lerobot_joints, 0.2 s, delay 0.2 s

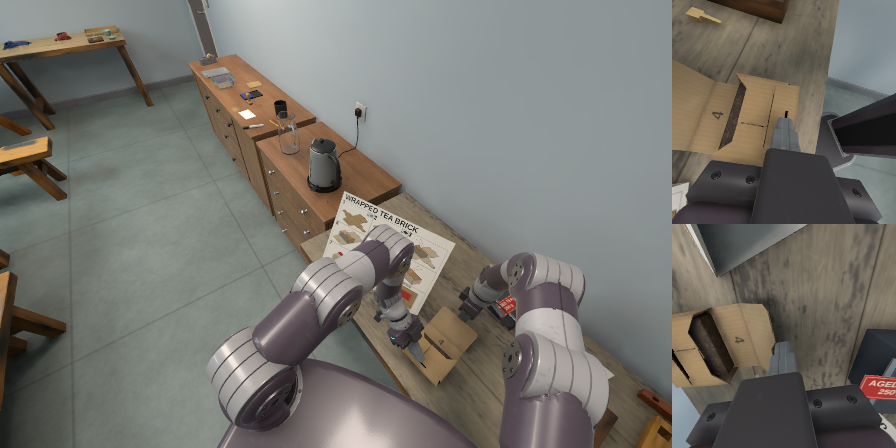R joints 2 75 6 71 3 31 -69, 521 -202 69, -5 3 -100, 90 -43 -6, 0. L joints -22 74 16 84 -99 -44 8, 341 -93 66, -30 -62 -72, -90 43 0, 0. Torso joints 862. Base. Camera 14 31 937, 61 27 -75, 41 -91 0
{"right_j1.pos": 2.3, "right_j2.pos": 75.0, "right_j3.pos": 6.3, "right_j4.pos": 71.0, "right_j5.pos": 2.6, "right_j6.pos": 30.7, "right_j7.pos": -69.2, "right_grip.pos": 0, "left_j1.pos": -22.3, "left_j2.pos": 74.5, "left_j3.pos": 15.6, "left_j4.pos": 84.1, "left_j5.pos": -99.2, "left_j6.pos": -44.5, "left_j7.pos": 8.3, "left_grip.pos": 0, "t1.pos": 862.4, "forward.pos": 0.0, "left.pos": 0.0, "turn_left.pos": 0.0}

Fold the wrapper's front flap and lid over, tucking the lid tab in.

{"right_j1.pos": 1.8, "right_j2.pos": 69.2, "right_j3.pos": 11.6, "right_j4.pos": 72.5, "right_j5.pos": 6.7, "right_j6.pos": 35.9, "right_j7.pos": -72.5, "right_grip.pos": 0, "left_j1.pos": -22.5, "left_j2.pos": 79.8, "left_j3.pos": 4.0, "left_j4.pos": 91.5, "left_j5.pos": -97.3, "left_j6.pos": -43.7, "left_j7.pos": 6.2, "left_grip.pos": 0, "t1.pos": 859.0, "forward.pos": -0.1, "left.pos": 0.0, "turn_left.pos": 0.0}
